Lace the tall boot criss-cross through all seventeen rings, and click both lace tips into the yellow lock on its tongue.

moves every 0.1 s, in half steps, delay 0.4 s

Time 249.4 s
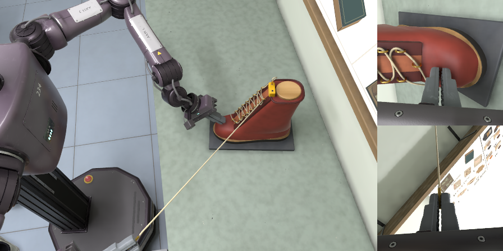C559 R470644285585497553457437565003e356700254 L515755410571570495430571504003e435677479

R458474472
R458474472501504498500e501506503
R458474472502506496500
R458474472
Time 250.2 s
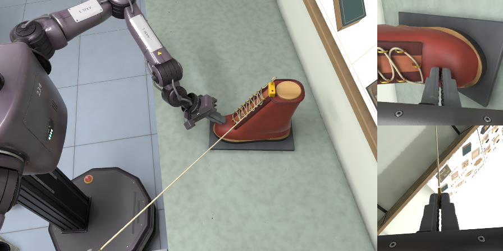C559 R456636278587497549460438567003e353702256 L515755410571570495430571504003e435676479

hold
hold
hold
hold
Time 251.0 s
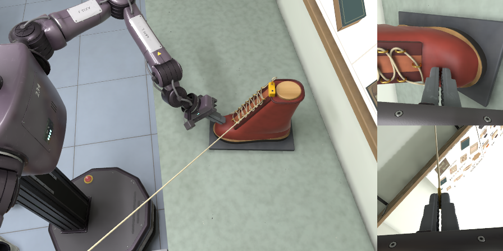C559 R450632273588496547460438568003e352701256 L515755410571570495430571505003e435677479

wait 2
R491494500
R486492497498502499500
R483490494
R479486492
R477484488
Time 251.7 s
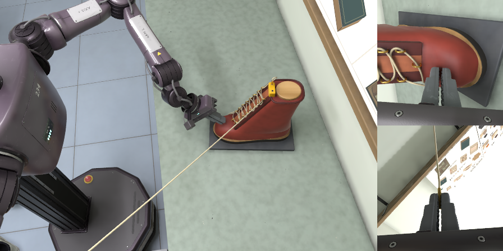C559 R450632273588496547460438568003e352701256 L515755410571570495430571505003e435677479

R473484487500502500500
R471484486e502494496
R471484486e504496496
R472484484499502497500
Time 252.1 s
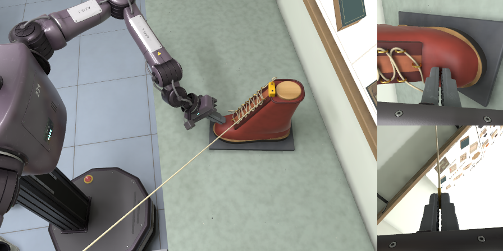C559 R447630272588496547461439568003e352700256 L515755410571570495430571504003e435677479

R472484484
R471482483
R471482483500502500500
R473484482
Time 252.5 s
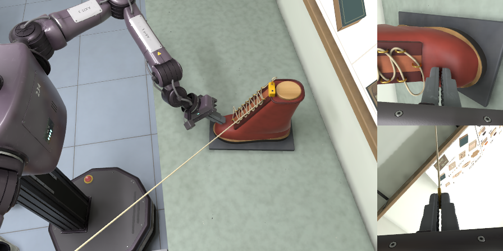C559 R442627269589496546461438569003e352699256 L515755410571570495430571504003e435677479

R473482482501502498500e488486501
R475484483e477486506
R474484485498502499500
R473484482
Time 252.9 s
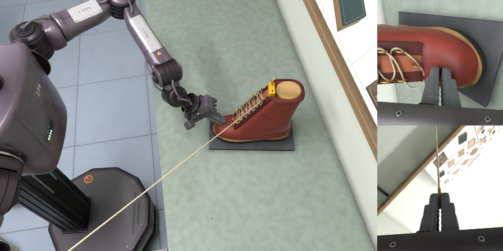C559 R437625266589496545462439570003e351697255 L515755410571570495430571504003e435677479

R474484480501502498500e482486504
R474482480e473484509
R475484483e479482505
R482488487
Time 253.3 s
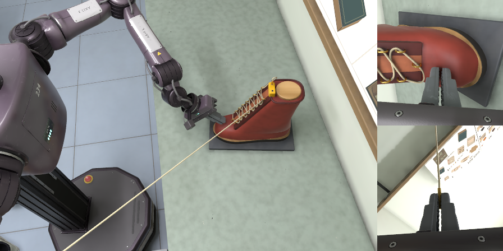C559 R432622262590496544463439570003e347693256 L515755410571570495430571504003e435677479

hold
R493496496
hold
hold
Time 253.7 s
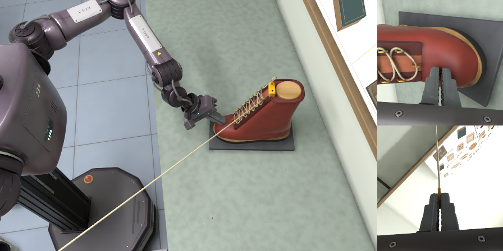C559 R428619259590496544463439570003e343690257 L515755410571570495430571505003e435677479

hold
hold
hold
hold
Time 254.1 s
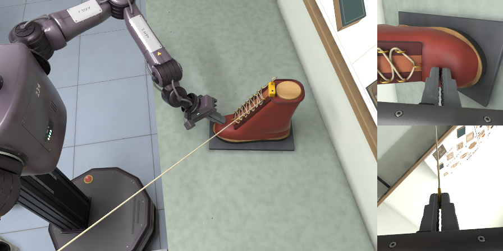C559 R427618258590495544463439570003e343689257 L515755410571570495430571505003e435677479

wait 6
R505506507
R518514513501500503500
R534526522504498504500
R549538531506498505500
R561546539508498506500
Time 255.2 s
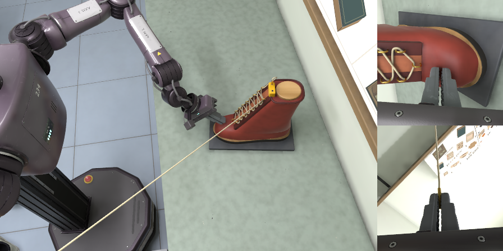C559 R427618258590495544463439570003e343689257 L515755410571570495430571505003e435677479

R566550542508496506500
R568552543508496506500
R570554544508498506500
R570554544510498507500e513516500
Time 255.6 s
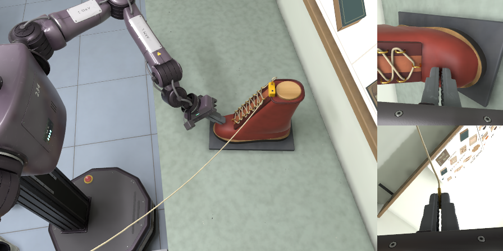C559 R434624262590497544464436568003e345694257 L515755410571570495430571505003e435677479

R568554543510496507500e515510496
R568554543510498507500e513502496
R570554544509498509500e513494491
R568552548509498509500e518488487
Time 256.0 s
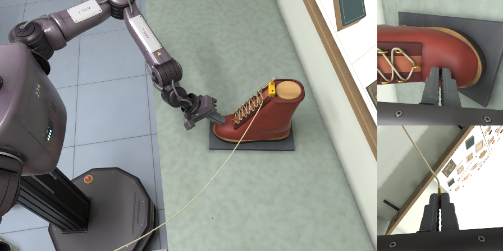C559 R453638272588499547466429562003e347699258 L515755410571570495430571505003e435677479

R568554548509498509500e522484484
R568554548509498509500e528478480
R567554549510500512500e536472478
R566552551511500514500e541468476
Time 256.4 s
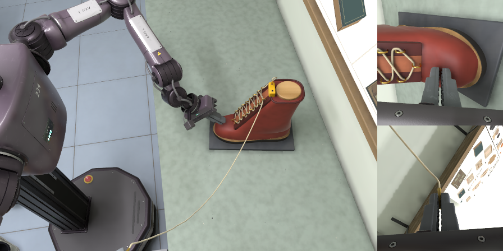C559 R467648281587500549469423556003e350700257 L515755410571570495430571505003e435677479

R565550553511500514500
R563550556511502514500
R562550560512502517500
R560548564512502520500
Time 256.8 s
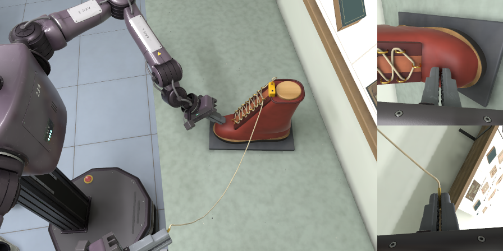C559 R482661291586503550474417550003e356696253 L515755410571570495430571505003e435677479

R559548565512504521500
R555548568512504524500
R554544572514504525500
R551542577513506527500 L499492502
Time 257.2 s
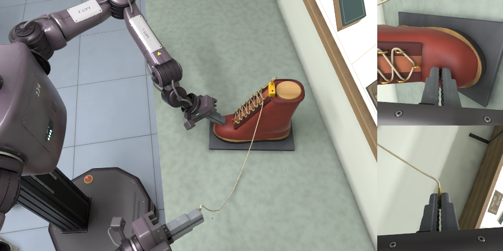C559 R499673306586510551487410541003e367686247 L515755410571570495430571505003e435676479

R548540578514506530500 L499482502
R547538580516506530500 L500468500
R544536582514506530500 L499458497498502499500
R540534581514506530500 L502448496497504496500e497476505
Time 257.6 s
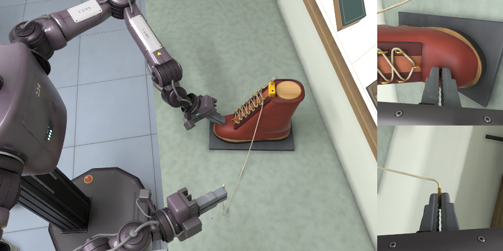C559 R510683319584519550502405532003e386671246 L515755410571570495430571505003e435676479

R536532579516506530500 L505442494496504494513
R536530576516506530500 L510432485495506493500
R534526575516506530500 L513422478492508489500
R528524574516506530500e570482566 L521414477491510487500
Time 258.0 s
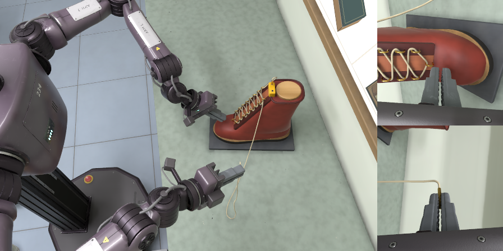C559 R521692336581533549526406521003e408659252 L515749409571570494430571505003e435674480

R525522571516506530500 L527408473489512486500
R523518570516506530500 L533410470489512486500e499474497
R521520569516506530500 L539416471490512484500
R522518567514506530500 L542424470489510486500
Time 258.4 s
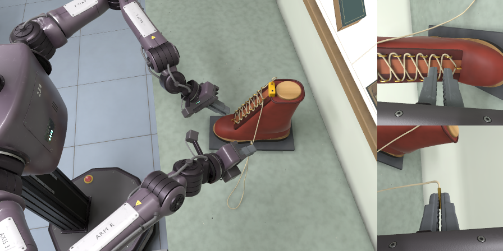C559 R531700356572546551551414506003e426654265 L518732405575564487436576505014e433669482

R520518566514506530500 L543438472490508488500
R518514558513506527500 L543454477494508490500
R513512549513506522500 L539472480496506491500
R509508536510504516500 L534490481496504494500
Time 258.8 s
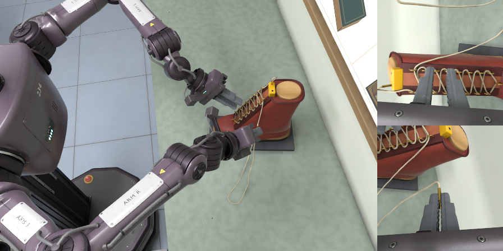C559 R536704369564555554568427494003e438653279 L525715399580555476444583504016e432664482

R504504522506502510500 L528504485
R502500510 L519508489
L510508494
hold
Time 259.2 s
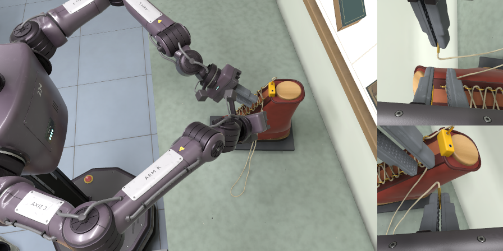C559 R541709384553562558582445483003e446656292 L536705394582547468451587503016e435664479

hold
hold
hold
L498498499
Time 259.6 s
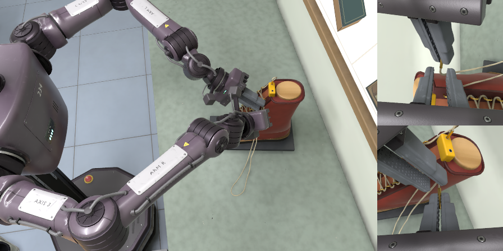C559 R542709386552562559583448482003e448657296 L541707392582547468451587503016e437665475

hold
R496498498
R497498496
hold
R496498498
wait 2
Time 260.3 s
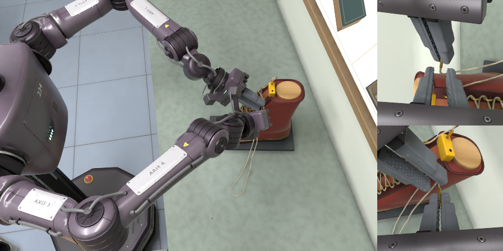C559 R542709386552562559583448482003e448657295 L541707392582547468451587503016e437665475

L503502495500498500496
L509504491503498499500
L509504491e512498481
L507504495e510498485
hold
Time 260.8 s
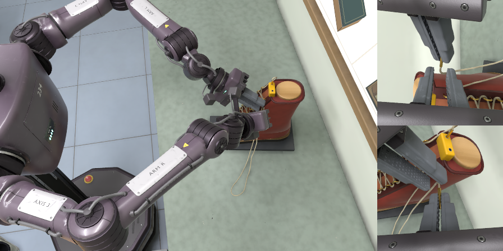C559 R542709386552562559583448482003e448657295 L541707392582547468451587503016e437665475

hold
L497498501500500500488
hold
L498498499
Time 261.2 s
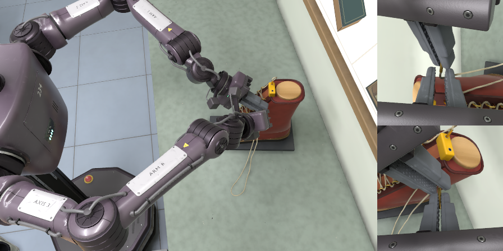C559 R542709386552562559583448482003e448657295 L543708390583547469452587503012e439665473

hold
hold
hold
R496498500500500500510
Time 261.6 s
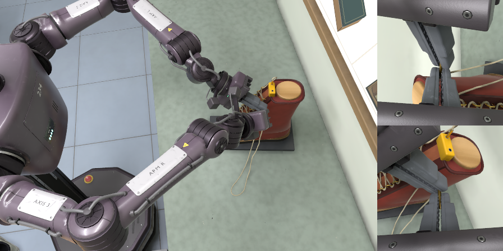C559 R542709386552562559583448482003e448657295 L543708390583547469451587503003e439665472

R496498500500500500509
hold
hold
hold
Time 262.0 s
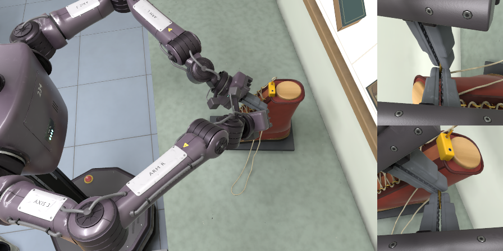C559 R542709386552562559583448482003e448657295 L543708390583547469451587503003e439665472

R498498499
R496498494
R487494464e489492477
R478490437 L497498501501500498500
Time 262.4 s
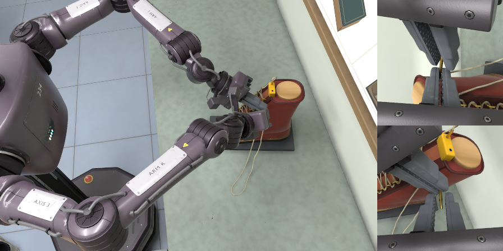C559 R542709386552562559583448482012e448657295 L543708390583547469452587503003e439665472

R480496450501496489500 L497494501507502495500
R488506479501490480500 L499490502514506489500
R494512495501486476500 L503486508522508484500
R495512497502486474500 L503488513525508481500
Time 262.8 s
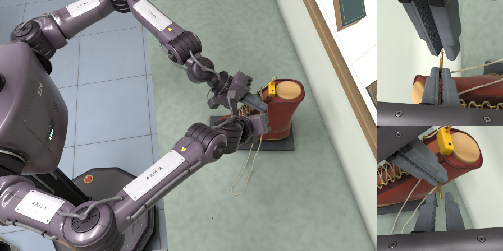C559 R540709381552562558583447482012e447656292 L543708390583547469452587503003e439665472

R491512496503486472500 L502484510526510479500
R490510493501486471500 L501484507528510480500
R490512493501488471500 L501484507528508480500
R488512496503488472500 L501484507528508480500
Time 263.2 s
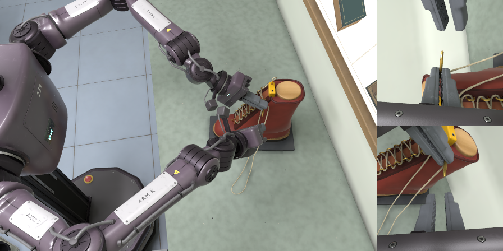C559 R538710376556554563576436488012e442658283 L544706391586543471460590517003e439663473

R487508500504488475500e497518492 L501486507528510480500e501484494
R483502503502488479500e498512495 L501486507526510479500e501484494
R475494510501492485500 L499486506526510479500
R470490514500496491500 L499484506528510480500
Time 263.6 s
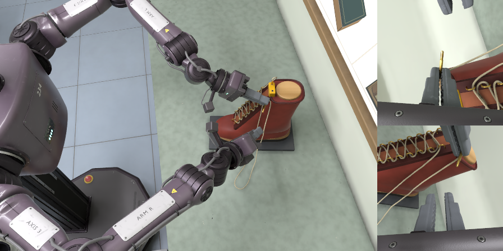C559 R537713374559540570561421494012e440664277 L545703393590536473476589538003e438661473

R475488514 L497484505528508480500
R483488512 L497486505526508479500
R490494506 L498488504525510481500
L498486504528510480500
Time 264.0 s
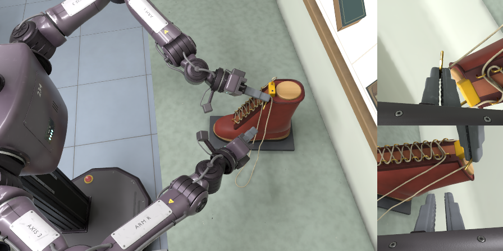C559 R533714375559532574550414497012e438667275 L545701394592528473491583556003e437657474

L496488503528510480500
L496488503526510479500e502508501
L496490503526510479500e501518507
L496492504528510480500e501518507
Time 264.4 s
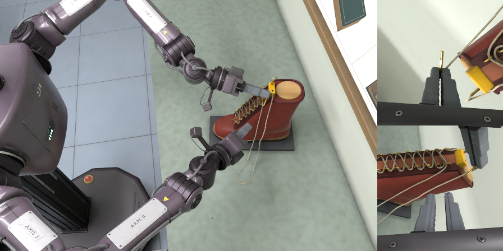C559 R530712377559531574549413497012e437666274 L545698395594519471509567574003e436654474

L496488503528510480500e502520505
L495490502526510479500e503522504
L495490502526510479500e499516506
L495492502528508480500e498516508
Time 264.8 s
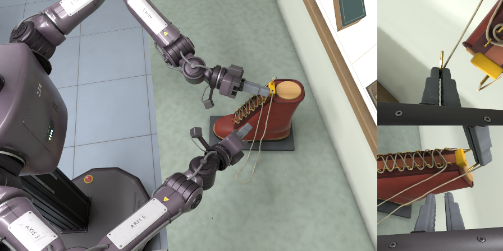C559 R530712377559531575549413497012e437666274 L545696396594511467524547585003e436654475

L495492502528508480500e498518508
L495494502525510481500e499518506
L495496502519508485500
L495496502514506489500e501512503
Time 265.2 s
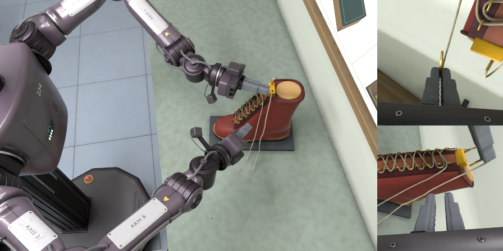C559 R530712377559531575549413497012e437666274 L545694396592505462536524590003e435657477

hold
L497498501503500499500
hold
L496498498
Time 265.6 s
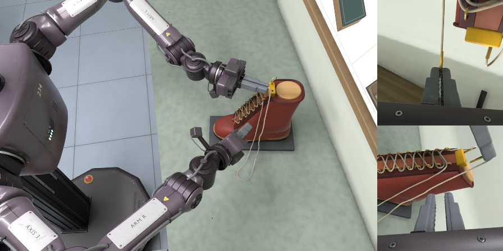C559 R530712378559531575549413497012e437666274 L544693396590500457543503590003e434660479

hold
hold
hold
L504498506
L511500514499500497500
